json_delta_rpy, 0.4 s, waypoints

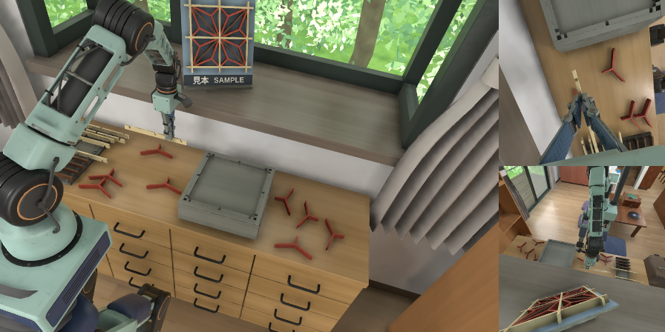R 593 -18 148, -1 0 -100, -100 -1 1, 5. Base. Camera -269 -451 934, 71 11 -69, 26 -96 12

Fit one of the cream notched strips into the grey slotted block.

{"arm": {"position": {"x": 2.5, "y": -147.7, "z": 12.9}, "rotation": {"roll": -0.2, "pitch": 0.0, "yaw": -0.1}, "grip": 0.00}, "base": {"forward": -0.2, "left": 0.2, "turn_left": 0.0}}
